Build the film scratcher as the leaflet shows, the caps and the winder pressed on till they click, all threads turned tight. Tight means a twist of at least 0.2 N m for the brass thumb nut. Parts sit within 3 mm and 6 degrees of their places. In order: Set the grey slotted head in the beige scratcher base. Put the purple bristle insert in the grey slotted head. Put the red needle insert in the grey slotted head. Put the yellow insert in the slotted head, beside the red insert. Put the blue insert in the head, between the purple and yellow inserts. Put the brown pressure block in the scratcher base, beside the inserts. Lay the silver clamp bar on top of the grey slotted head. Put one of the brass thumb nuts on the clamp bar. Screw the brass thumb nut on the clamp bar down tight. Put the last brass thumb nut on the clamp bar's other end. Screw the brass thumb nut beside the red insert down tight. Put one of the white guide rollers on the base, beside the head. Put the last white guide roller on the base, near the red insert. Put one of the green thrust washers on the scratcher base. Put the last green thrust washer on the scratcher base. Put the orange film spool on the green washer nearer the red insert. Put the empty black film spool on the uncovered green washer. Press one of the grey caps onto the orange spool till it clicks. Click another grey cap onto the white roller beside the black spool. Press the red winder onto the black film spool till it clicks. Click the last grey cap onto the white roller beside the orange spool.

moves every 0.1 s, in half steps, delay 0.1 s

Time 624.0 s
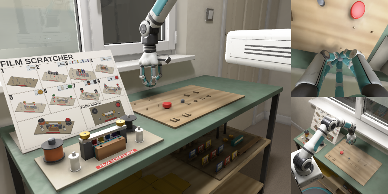C517 R502561504500600501400500500012t500486646i515495646m510513646r492510646l489496646e555435448

R487452373
R487476368497496500500
R487492365497496500500r511487489l516504490
R487496368499496499500
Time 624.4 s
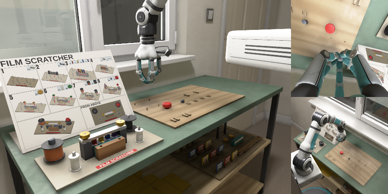C517 R499553476500600501400500497012t500486646i515495646m510513646r492511647l489497646e556419433

R487498368499496499500
R488498366
R488498366499496501500
R487498368499496501500
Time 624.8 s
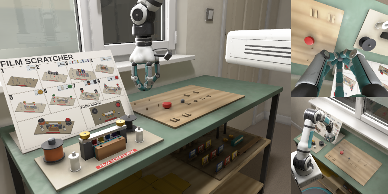C517 R496553447500600501400500495012t500486646i515495646m510512646r492511646l489496646e555412419

R488498369497496500500
R489498372497496500500
R488500385
R492506401500498500500
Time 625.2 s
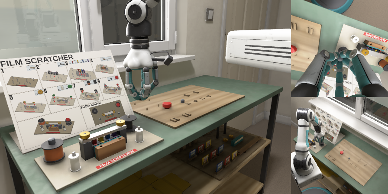C517 R493553419500600500400500492012t500486646i515495646m510512646r492511646l489496646e553409406

R495522428
R496538453497498500500
R499550477
R501552493
